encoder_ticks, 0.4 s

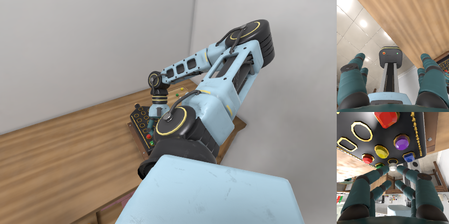R joints 55 127 -88 121 -48 75 -36, 175 -404 92, -13 60 -79, -98 -22 0, 14, tips 18 -15 131, 19 16 131, -19 12 130, -19 -11 129. L joints 127 3 -99 68 -54 98 -26, 445 -37 347, 0 0 -100, 0 -100 0, 112, tips 19 66 131, 19 -66 131, -19 -66 131, -19 66 131. Torso joints 601. Base. Head -77 44. Camera 70 -82 564, 15 -70 -70, -98 -22 0
2669,3495,1046,3421,1503,2900,1637,14,18,-15,131,19,16,131,-19,12,130,-19,-11,129,3490,2084,920,2819,1439,3163,1754,112,19,66,131,19,-66,131,-19,-66,131,-19,66,131,601,0,0,2048,1167,2553

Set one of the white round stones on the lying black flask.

2666,3479,1039,3411,1495,2899,1624,0,18,-12,130,19,12,130,-19,13,130,-19,-11,129,3490,2084,920,2818,1439,3163,1754,112,19,66,131,19,-66,131,-19,-66,131,-19,66,131,601,0,0,2048,1168,2554
